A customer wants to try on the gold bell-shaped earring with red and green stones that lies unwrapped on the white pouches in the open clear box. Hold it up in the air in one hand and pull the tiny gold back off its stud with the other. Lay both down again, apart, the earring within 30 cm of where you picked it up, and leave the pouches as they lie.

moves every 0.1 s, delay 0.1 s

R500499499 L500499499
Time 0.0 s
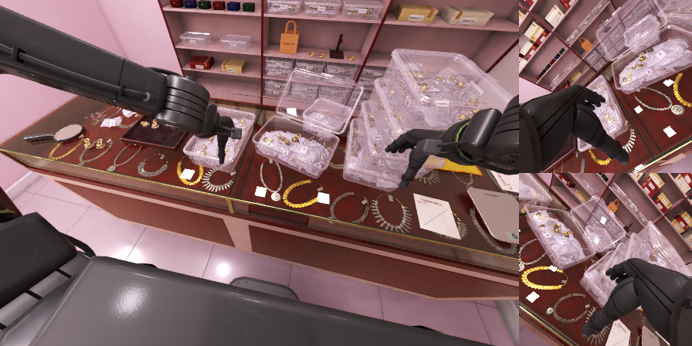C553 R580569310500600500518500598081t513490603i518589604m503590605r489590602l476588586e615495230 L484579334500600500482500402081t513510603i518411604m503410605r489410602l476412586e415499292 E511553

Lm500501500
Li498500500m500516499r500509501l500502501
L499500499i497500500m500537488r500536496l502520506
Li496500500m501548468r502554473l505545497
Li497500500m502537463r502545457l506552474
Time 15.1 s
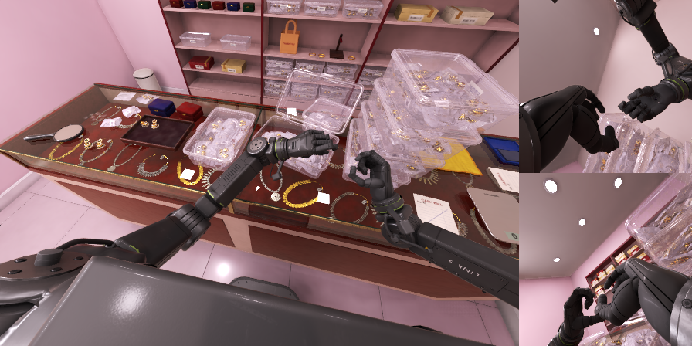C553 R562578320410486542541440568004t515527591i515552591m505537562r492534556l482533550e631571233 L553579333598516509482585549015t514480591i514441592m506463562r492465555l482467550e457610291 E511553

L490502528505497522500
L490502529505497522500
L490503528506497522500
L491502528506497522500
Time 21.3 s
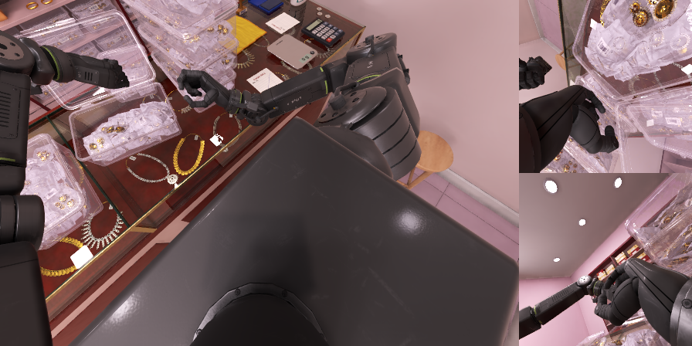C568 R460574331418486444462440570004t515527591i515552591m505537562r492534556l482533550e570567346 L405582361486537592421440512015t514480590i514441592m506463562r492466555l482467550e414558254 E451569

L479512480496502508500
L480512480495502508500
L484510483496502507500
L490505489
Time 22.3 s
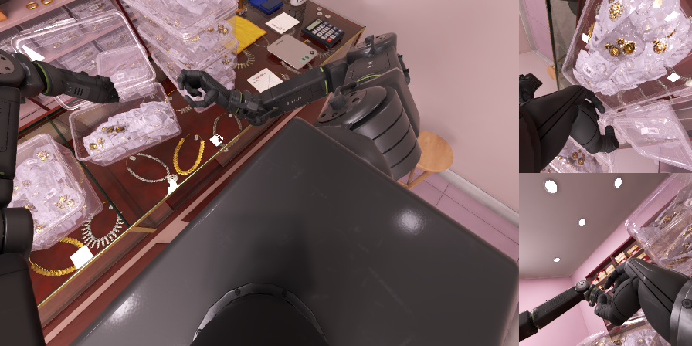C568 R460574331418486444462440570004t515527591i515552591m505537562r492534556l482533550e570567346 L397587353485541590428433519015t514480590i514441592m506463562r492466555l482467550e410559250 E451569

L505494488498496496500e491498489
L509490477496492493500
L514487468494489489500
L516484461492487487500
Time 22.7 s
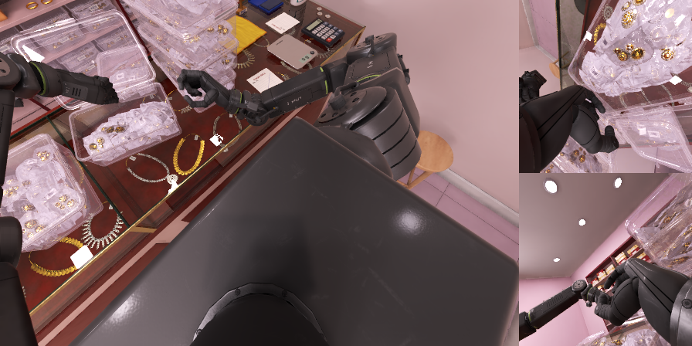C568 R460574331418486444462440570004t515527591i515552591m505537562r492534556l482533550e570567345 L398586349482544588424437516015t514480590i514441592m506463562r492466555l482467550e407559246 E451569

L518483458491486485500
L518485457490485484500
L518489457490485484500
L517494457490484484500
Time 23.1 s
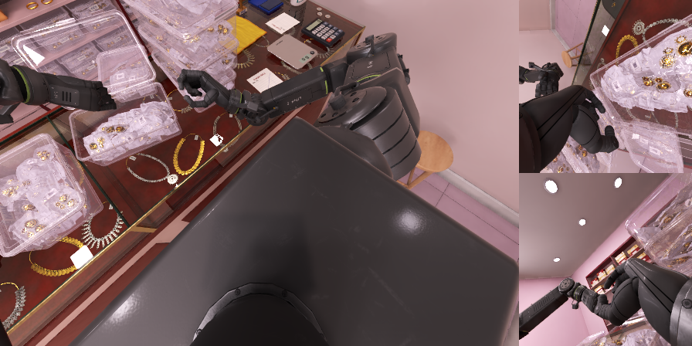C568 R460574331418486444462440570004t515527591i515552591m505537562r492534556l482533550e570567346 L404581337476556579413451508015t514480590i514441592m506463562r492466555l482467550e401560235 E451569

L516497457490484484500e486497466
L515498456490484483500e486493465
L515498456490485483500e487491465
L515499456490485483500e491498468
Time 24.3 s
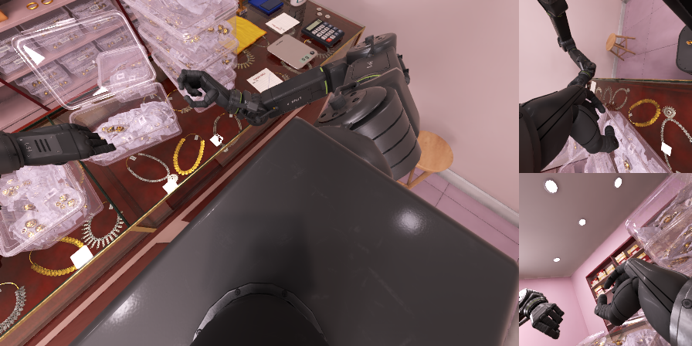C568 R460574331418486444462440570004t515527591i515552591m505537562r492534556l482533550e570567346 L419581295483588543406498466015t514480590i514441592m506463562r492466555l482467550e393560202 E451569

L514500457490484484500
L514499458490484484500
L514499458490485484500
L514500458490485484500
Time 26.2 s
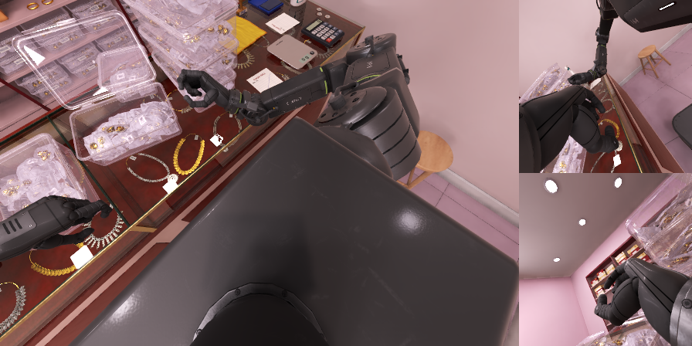C568 R459574332418486444462440570004t515527591i515552591m505537562r492534556l482533550e570567346 L431581260513598515436519426015t514480590i514441592m506463562r492466555l482467550e400554165 E451569

hold
R505501498 L506506499501502500500
R510503497 L512513499501504500500
R518506495 L523526499501507499500
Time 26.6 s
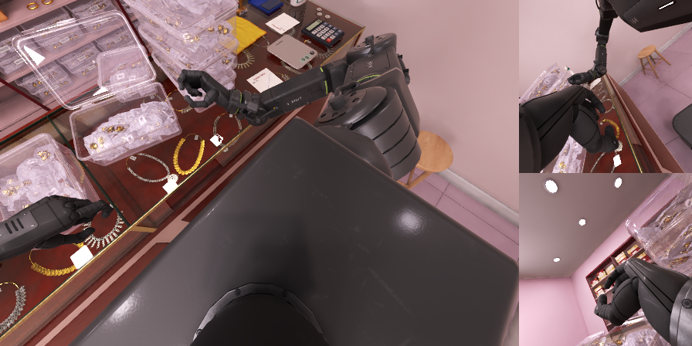C568 R460575331418486444462440570004t515527591i515552591m505537562r492534556l482533550e570567346 L431582260513598515435520427015t514480590i514441592m506463562r492466555l482467550e401554165 E451569

R525509493 L532537499500510499500
R531512491 L540546499500512499500
R534513491 L543551498501513499500
R536514491 L545552498501514498500
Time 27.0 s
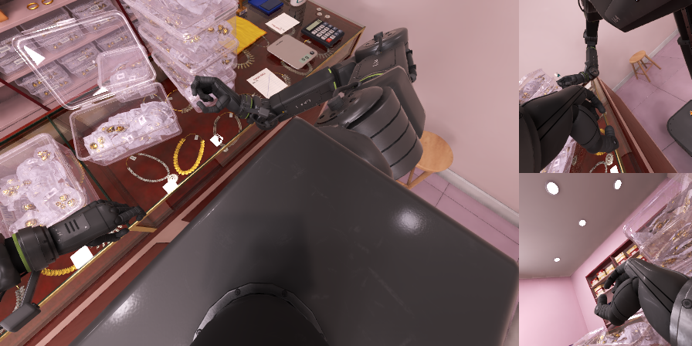C568 R468578330418486445462440571004t515527591i515552591m505537562r492534556l482533550e574564345 L441594260516598513428521434015t514480590i514441592m506463562r492466555l482467550e400559168 E451569

R536514490 L546553498501514498500
R536514490 L547553498501514499500e504536524
R536513490 L547552499501514499500
R536514490 L548550499501514499500
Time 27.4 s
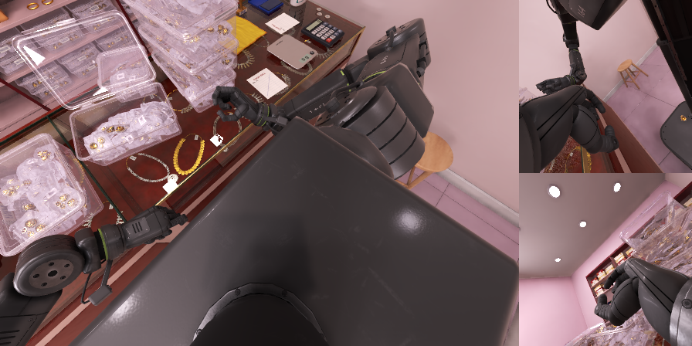C568 R479582327418486445462440571004t515527591i515552591m505537562r492534556l482533550e579560343 L456612260520597512419523447015t514480590i514441592m506463562r492466555l482467550e401571175 E451569

R536514490 L550548499501513499500
R536514490 L552547499501513499500
R535514490 L553546499501512499500
R534513490 L554546499501512499500
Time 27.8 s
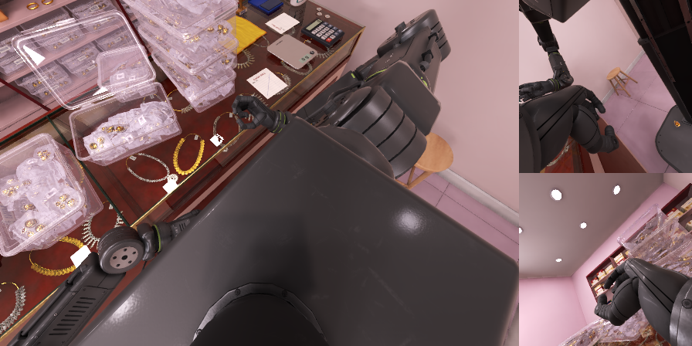C568 R491587324418486445462440571004t515527591i515552591m505537562r492534556l482533550e582556341 L472628260523597509412524460015t514480590i514441592m506463562r492466555l482467550e404583183 E451569

R532512490 L553544499501512499500
R525510492e506499495 L549541499501511499500
R517507494e508502493 L545537500501510499500
R511504496e509503492 L543536500501510499500
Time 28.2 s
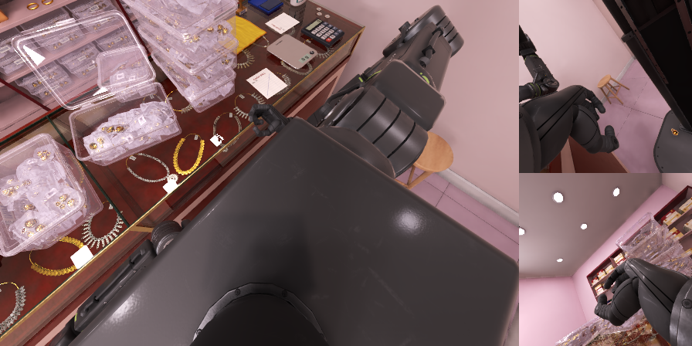C568 R500591321418486445463440571004t515527591i515552591m505537562r492534556l482533550e584554340 L489643260525597507408526472015t514480590i514441592m506463562r492466555l482467550e412596193 E451569

R507502497 L546539500501511499500
L549542499501511499500
L552544499501512499500
L552544499501512499500
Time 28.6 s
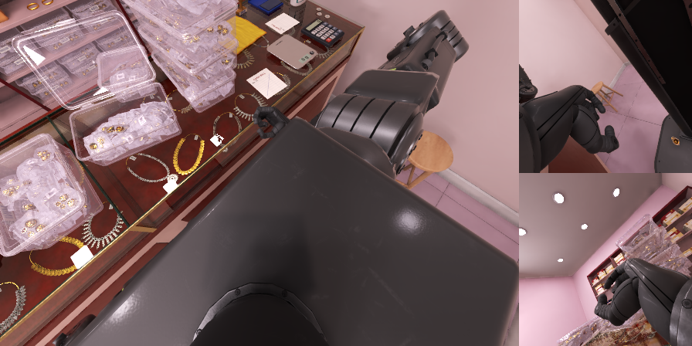C568 R502592321418486444462440570004t515527591i515552591m505537562r492534556l482533550e586554338 L504656260527596504405527483015t514480590i514441592m506463562r492466555l482467550e421605201 E451569

L551543499501512499500
L546539499501510499500
L537530499501508500500
L525521499501506500500
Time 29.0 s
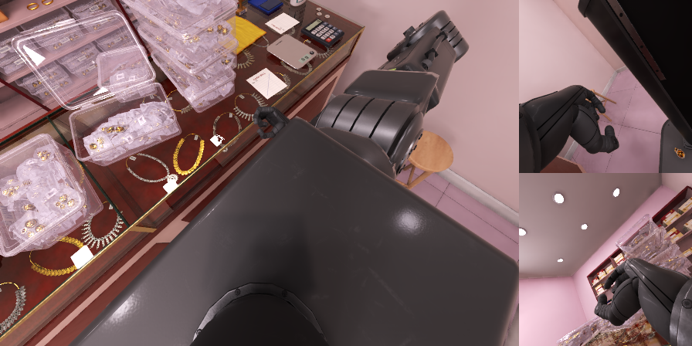C568 R502592321418486444462440570004t515527591i515552591m505537562r492534556l482533550e586555338 L520670260529596501404529496015t514480590i514441592m506463562r492466555l482467550e434612210 E451569

hold
L505504499
L501501499
hold
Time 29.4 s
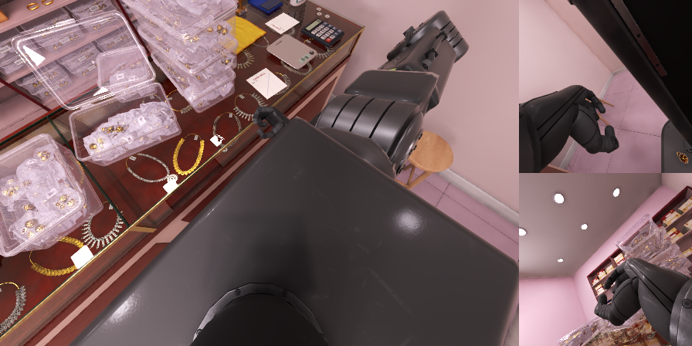C568 R502592321418486444462440570004t515527591i515552591m505537562r492534556l482533550e586555338 L525674260529596500404529500015t514480590i514441592m506463562r492466555l482467550e440614214 E451569

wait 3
R500501499 L500501499
R500504499e500505500 L500504499e499504502
R500508499e500509500 L500508499e499509502
R500513499e500513500 L500513500e499514501
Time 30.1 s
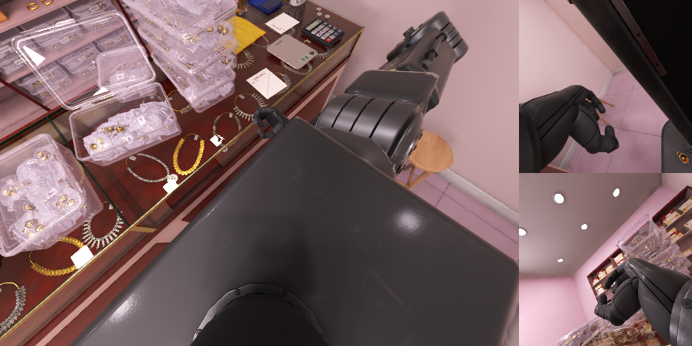C568 R502592321418486444462440570004t515527591i515552591m505537562r492534556l482533550e586555338 L525674260529596500404529500015t514480590i514441592m506463562r492466555l482467550e441614214 E451569

R500517499e500518501 L500518500e500519501
R500522498e500522500 L500522499e500523500
R500526498e500527500 L500527499e500526500
R500530498e501531499 L500531499e501528500
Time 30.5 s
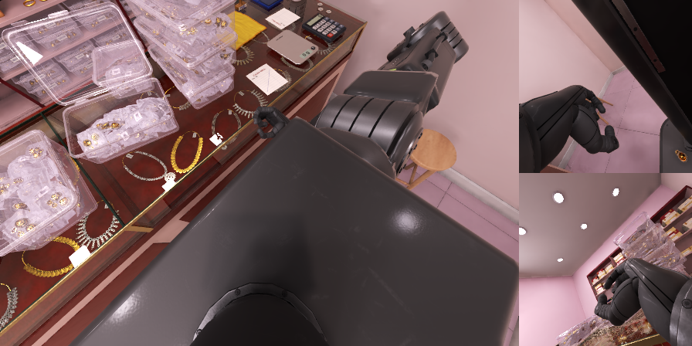C568 R502592321418486444462440570004t515527591i515552591m505537562r492534556l482533550e586555338 L525674260529596500404529500015t514480590i514441592m506463562r492466555l482467550e441614214 E451569

R500533499e501534498 L500534499e502529500
R500533499e501534498 L500533499e502529500
R500530499e500531499 L500529499e501528500
R500527499e500528500 L500527499e500527500
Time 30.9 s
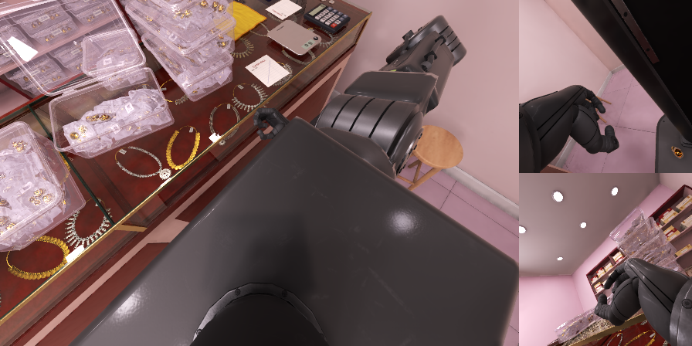C568 R502594321418486444462440570004t515527591i515552591m505537562r492534556l482533550e587556337 L525676260529596500404529500015t514480590i514441592m506463562r492466555l482467550e441614214 E451569

R500526499e500527500 L500527499e500527500
R500525499e500526500 L500526499e500527500
R500526499e500527500 L500527500e500527500
R500526498e500526501 L500526500e500527500
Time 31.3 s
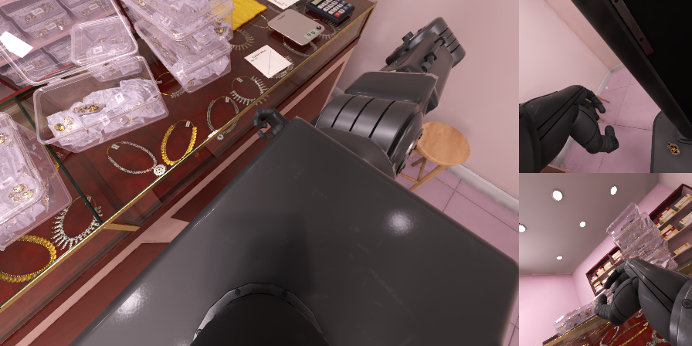C568 R502594321418486444462440570004t515527591i515552591m505537562r492534556l482533550e587556337 L525676260529596500404529500015t514480590i514441592m506463562r492466555l482467550e441614214 E451569

R500527498e500528500 L500527499e500527500
R500527498e500527500 L500526499e500527500
R500526499e500527500 L500526499e500527500
R500526499e500526501 L500526499e500527500
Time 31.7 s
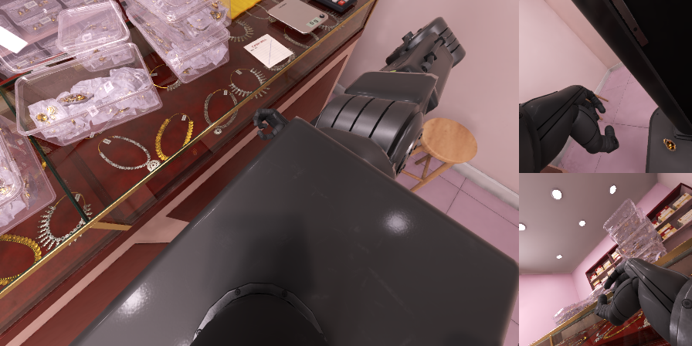C568 R502594321418486444462440571004t515527591i515552591m505537562r492534556l482533550e587557337 L525676260529596500404529500015t514480590i514441592m506463562r492466555l482467550e441614214 E451569

R500525499e500526501 L500526499e500527500
R500527499e500528500 L500528499e500527500
R500527499e500528500 L500527499e500527501
R500527499e500528500 L500527500e500527501
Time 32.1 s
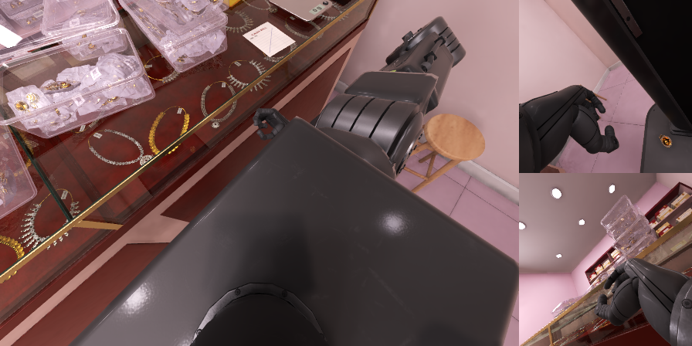C568 R502594321418486444462440570004t515527591i515552591m505537562r492534556l482533550e587556337 L525676260529596500404529500015t514480590i514441592m506463562r492466555l482467550e441614214 E451569

R500526499e500526500 L500526500e500527500
R500525499e500526501 L500526500e500527500
R500526499e500527500 L500527499e500527500
R500526499e500527500 L500526499e500527500
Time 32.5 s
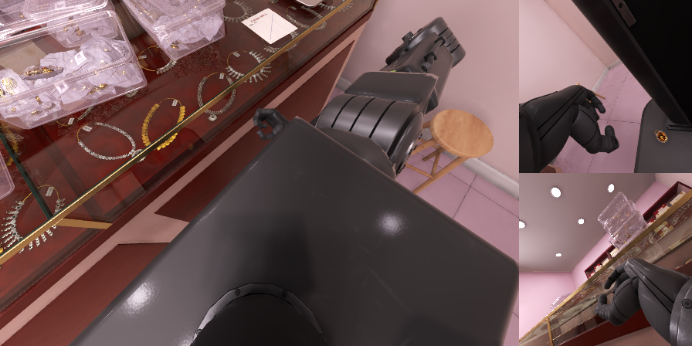C568 R502594321418486444462440570004t515527591i515552591m505537562r492534556l482533550e587556337 L525676260529596500404529500015t514480590i514441592m506463562r492466555l482467550e441614215 E451569

R500527499e500528500 L500527499e500527500
R500526499e500526500 L500526499e500527500
R500526499e500527500 L500527499e500527500
R500526499e500527500 L500526499e500527500
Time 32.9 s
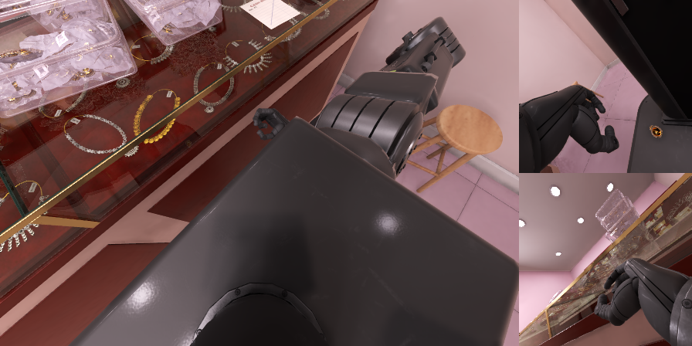C568 R502594321418486444462440570004t515527591i515552591m505537562r492534556l482533550e587556337 L525676260529596500404529500015t514480590i514441592m506463562r492466555l482467550e441614215 E451569

R500526499e500527500 L500526500e500527500
R500527499e500527500 L500527500e500527500
R500527499e500527500 L500527500e500527501
R500526499e500527500 L500527499e500527500
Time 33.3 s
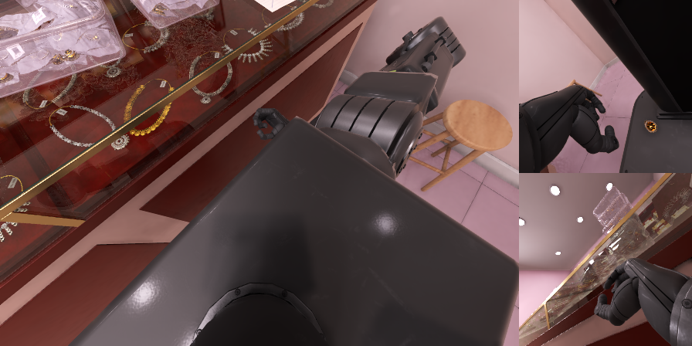C568 R502594321418486444462440570004t515527591i515552591m505537562r492534556l482533550e587556337 L525675260529596500404529500015t514480590i514441592m506463562r492466555l482467550e441614215 E451569

R500526499e500527500 L500527499e500527500
R500526499e500527500 L500527499e500527500
R500526499e500527500 L500527500e500527500
R500525499e499525501 L500525500e499527500
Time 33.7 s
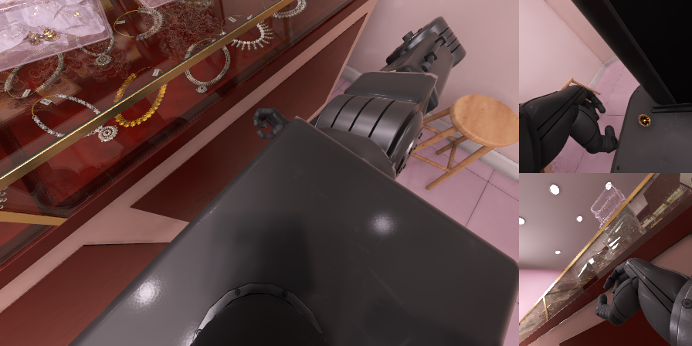C568 R502594321418486444462440570004t515527591i515552591m505537562r492534556l482533550e587556337 L525676260529596500404529500015t514480590i514441592m506463562r492466555l482467550e441614215 E451569

R500521499e498521503 L500521500e498527500
R500517499e498517503 L500517499e497523500
R500512499e499512502 L500512499e498516500
R500507499 L500508499e499509500
